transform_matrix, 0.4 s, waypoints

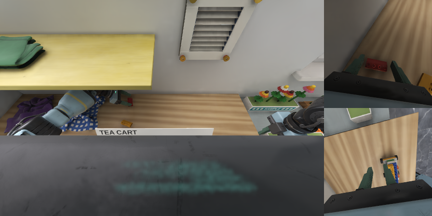R 261 -437 172, 0 1 -100, -100 -1 0, 30. L 565 225 38, 16 -68 -71, -98 -22 0, 75. Base. Head 0 57. Camera 114 0 625, 55 0 -84, 0 -100 0
right matrix: 0.010 -1.000 -0.001 0.261 -1.000 -0.010 0.007 -0.437 -0.007 0.001 -1.000 0.172; gripper: 0.030
left matrix: 0.152 -0.976 0.157 0.565 -0.696 -0.218 -0.684 0.225 0.702 -0.005 -0.712 0.038; gripper: 0.075
base: 0.000 0.000 0.000
head: 0.001 0.994

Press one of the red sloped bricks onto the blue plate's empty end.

right matrix: 0.010 -1.000 -0.001 0.262 -1.000 -0.010 0.007 -0.437 -0.007 0.001 -1.000 0.172
left matrix: 0.153 -0.976 0.157 0.565 -0.696 -0.219 -0.684 0.225 0.702 -0.005 -0.712 0.019
head: 0.002 0.992
